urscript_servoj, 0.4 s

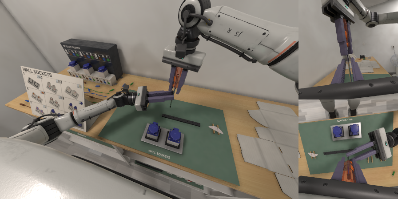R joints 98 3 -81 68 -86 101 -100, 497 20 250, 0 0 -100, 26 97 0, 25. L joints 29 42 -48 94 -20 41 -108, 495 29 212, 26 -95 18, -96 -26 0, 20. Torso joints 376. Base. Camera 146 24 545, 64 21 -74, 31 -95 0
servoj([1.7126, 0.0572, -1.4214, 1.1794, -1.4947, 1.7690, -1.7422]) # right
rq_move(206) # right
servoj([0.5122, 0.7409, -0.8379, 1.6388, -0.3517, 0.7082, -1.8843]) # left
rq_move(215) # left
set_torso([0.376])
set_base([0.000, 0.000, 0.0000])

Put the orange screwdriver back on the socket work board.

servoj([1.7130, 0.0576, -1.4205, 1.1789, -1.4935, 1.7698, -1.7428]) # right
rq_move(168) # right
servoj([0.5136, 0.7401, -0.8420, 1.6457, -0.3523, 0.6959, -1.8850]) # left
rq_move(255) # left
set_base([0.000, 0.000, -0.0005])
